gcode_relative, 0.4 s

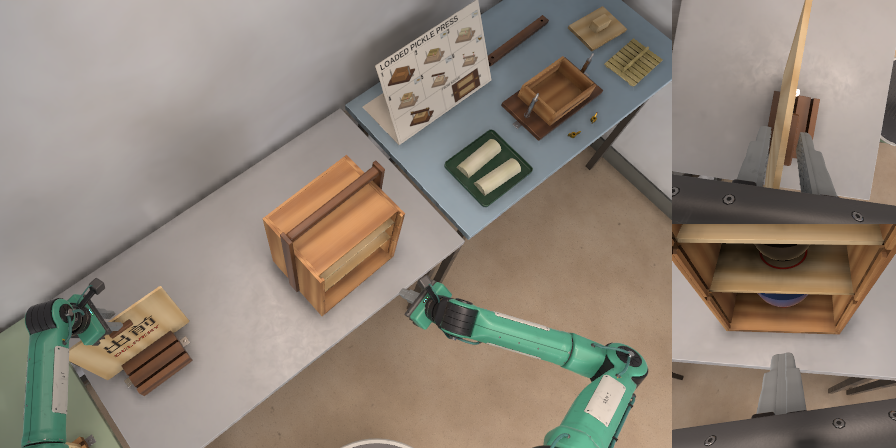R 562 -141 249, 58 38 -72, 63 -77 11, 0. L 612 568 334, 16 -32 -94, -89 -46 0, 26. Base. Camera 146 138 1765, 39 -9 -92, -20 -98 1

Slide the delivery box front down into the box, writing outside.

T2 G91 G1 X-0.9 Y0.0 Z0.0 A0.3 B-0.2 C0.0 S0.0
